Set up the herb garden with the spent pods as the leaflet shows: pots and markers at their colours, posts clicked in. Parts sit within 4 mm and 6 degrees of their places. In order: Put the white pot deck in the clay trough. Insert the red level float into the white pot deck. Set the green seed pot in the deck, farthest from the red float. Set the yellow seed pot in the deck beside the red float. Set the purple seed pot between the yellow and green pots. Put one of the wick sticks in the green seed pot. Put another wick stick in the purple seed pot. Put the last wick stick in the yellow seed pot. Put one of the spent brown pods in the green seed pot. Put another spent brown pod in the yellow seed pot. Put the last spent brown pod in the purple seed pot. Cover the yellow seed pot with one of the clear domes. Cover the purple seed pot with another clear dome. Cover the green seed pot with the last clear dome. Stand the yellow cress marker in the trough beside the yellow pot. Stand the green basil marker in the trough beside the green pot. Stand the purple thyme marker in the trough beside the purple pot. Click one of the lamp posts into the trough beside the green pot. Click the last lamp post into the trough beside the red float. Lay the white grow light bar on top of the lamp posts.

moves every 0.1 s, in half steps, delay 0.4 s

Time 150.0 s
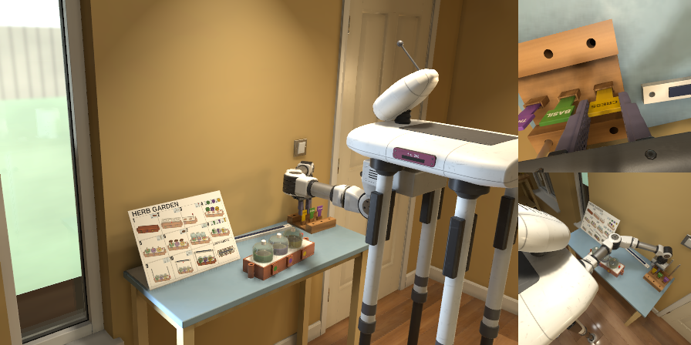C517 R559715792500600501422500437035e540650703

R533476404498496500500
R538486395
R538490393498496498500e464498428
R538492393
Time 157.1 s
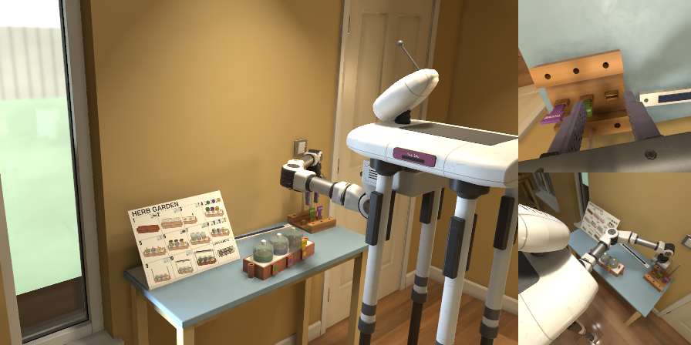C517 R568700787500600501424500435046e538641701

hold
R498500500
R500506502
R500530502500502500500
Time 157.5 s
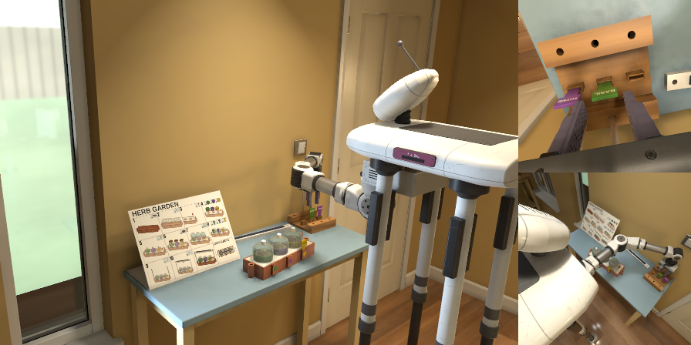C517 R571706800500600501423501436046e548645712

R500554500500502500496
R500548500
R498526500
hold
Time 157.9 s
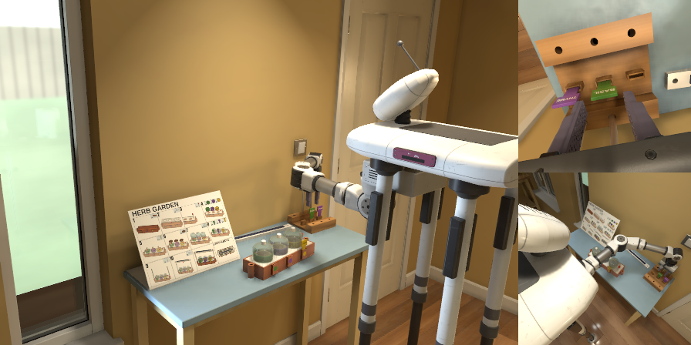C517 R570707800500600502423501436046e548646712

hold
R500500500500500500460
R500500500500500500460
R500500500500500500490
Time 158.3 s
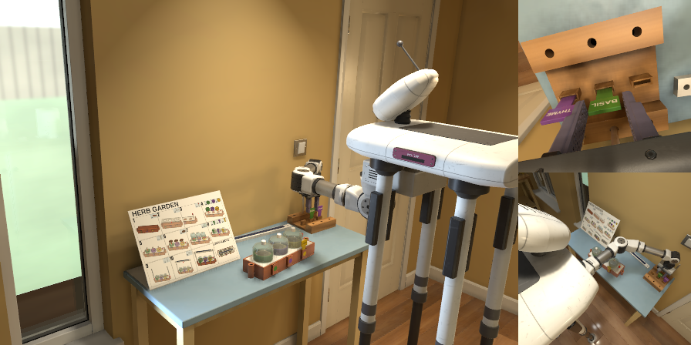C517 R570715800500600501422501437042e548650712

R500500500500500500490
R500500500500500500490
hold
hold
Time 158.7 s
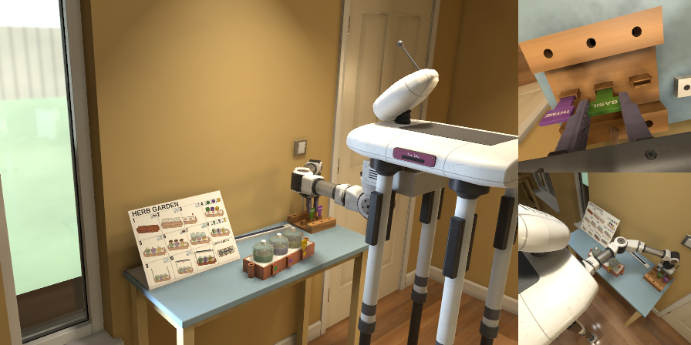C517 R570715800500600502422501437035e548650712

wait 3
R500474500
R501450496
R502442472
R503452440500498500500
R503466413
R504478395498498500500
R505486385498496500500e442496416
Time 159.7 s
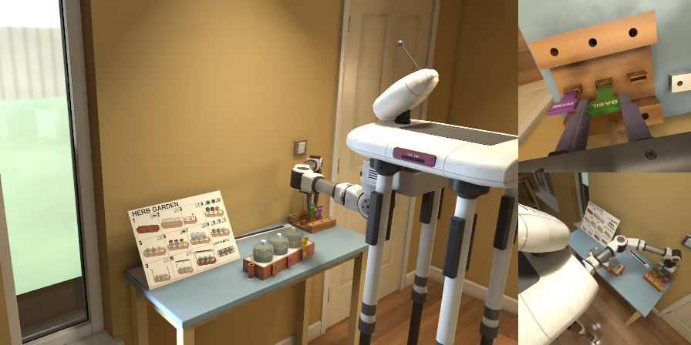C517 R570709800500600502422501437035e548647712

R505490384e448498415
R507492386
R507496386498498498500
R505496385498496500500
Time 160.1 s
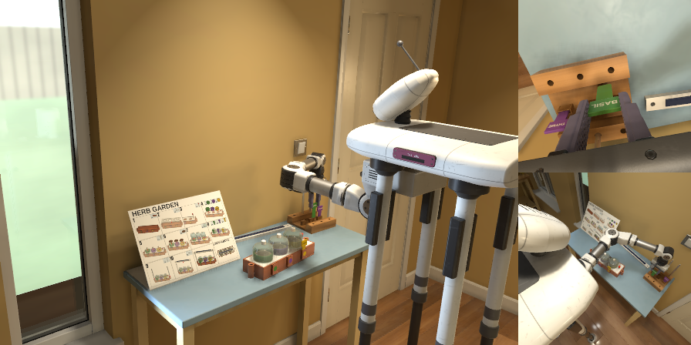C517 R571703781499600502423501436035e537642699

R503496383498496500500
R501496385
R497496384498496500500
R489496385
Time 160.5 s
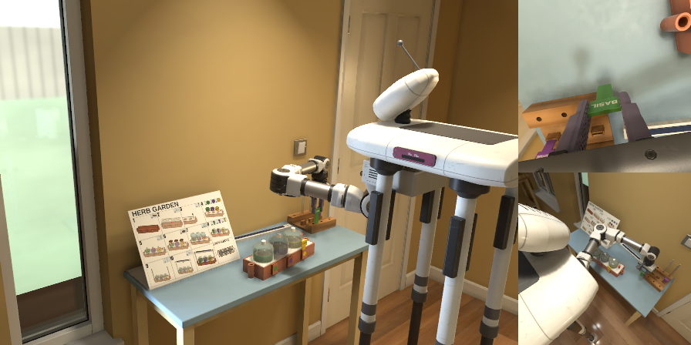C517 R572701757500600502425501434035e526641681

R483496386498496500500
R477496387498496498500
R470496388
R461496393498496500500
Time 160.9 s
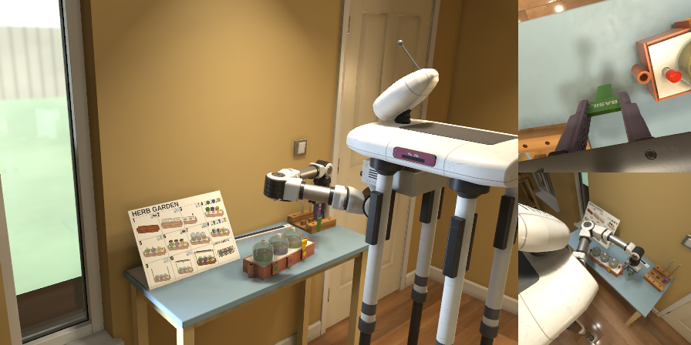C517 R572700735499600501426500433035e521639661

R453494396
R442494402500496500500e548512358
R435496407500496500500e558516369
R426496414498496500500
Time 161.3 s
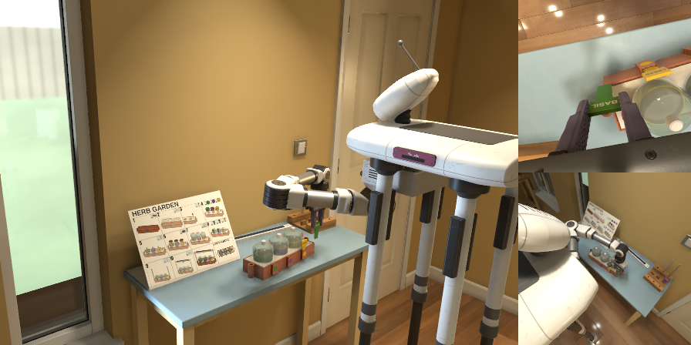C517 R566700709500600501428501431035e520639634

R421494419498496500500
R416496425500496500500
R414498426500496502500
R412504426498496502500
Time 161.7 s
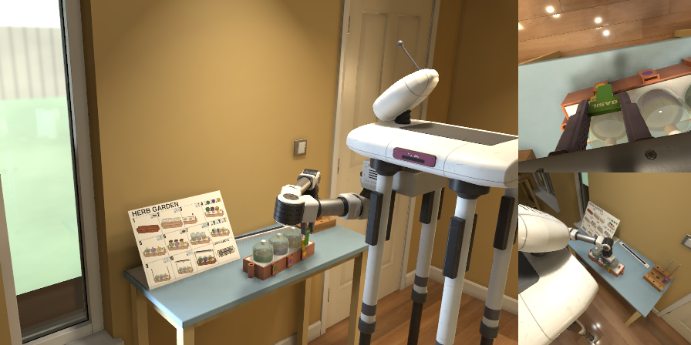C517 R553698690500600501430501429035e529641605

R418510429498496502500
R432520441500496500500
R452526458
R475520478
